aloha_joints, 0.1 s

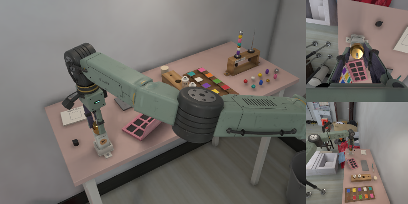R joints -78 106 96 63 73 92 -80, 671 458 113, 0 1 -100, 100 8 0, 36. Torso joints 579. Base. Camera -4 620 728, 68 -38 -63, -53 -85 -7
[-1.357, 1.854, 1.675, 1.107, 1.281, 1.609, -1.392, 0.30, 0.579, 0.000, 0.000, 0.000]

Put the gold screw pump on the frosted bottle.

[-1.361, 1.846, 1.663, 1.113, 1.294, 1.611, -1.204, 0.22, 0.579, 0.000, 0.000, 0.000]
